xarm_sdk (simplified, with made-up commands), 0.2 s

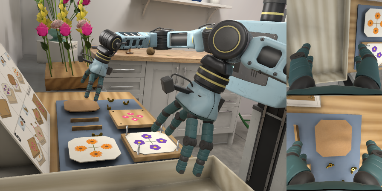R 538 -371 90, 34 -10 -93, -1 -99 11, 112, tips 19 -81 122, 19 81 122, -19 82 122, -19 -82 122. L 447 223 147, 30 -12 -94, -1 -99 12, 112, tips 19 66 131, 19 -66 131, -19 -66 131, -19 66 131. Base. Camera 674 623 376, -34 -90 -28, -94 33 9
right.set_servo_cartesian([537.8, -370.9, 89.9, 173.6, -19.8, 1.6])
right.set_gripper_position(850)
right.move_thumb(18.6, -80.9, 121.5)
right.move_index(18.6, 81.0, 121.6)
right.move_middle(-18.6, 81.6, 121.6)
right.move_ring(-18.6, -81.5, 121.8)
left.set_servo_cartesian([446.9, 223.3, 146.8, 172.6, -17.7, 1.4])
left.set_gripper_position(850)
left.move_thumb(18.6, 66.1, 131.1)
left.move_index(18.6, -66.1, 131.0)
left.move_middle(-18.6, -66.1, 131.0)
left.move_ring(-18.6, 66.1, 131.0)
base.move(0.0, 0.0, 0.0)

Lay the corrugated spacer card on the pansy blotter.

right.set_servo_cartesian([544.2, -371.5, 80.1, 175.3, -15.3, 1.1])
right.move_index(18.6, 81.6, 121.3)
right.move_middle(-18.6, 81.4, 121.3)
right.move_ring(-18.6, -81.1, 121.6)
left.set_servo_cartesian([446.9, 223.2, 146.9, 172.6, -17.7, 1.4])
left.move_thumb(18.6, 66.1, 131.0)
base.move(-0.2, -0.2, 0.0)
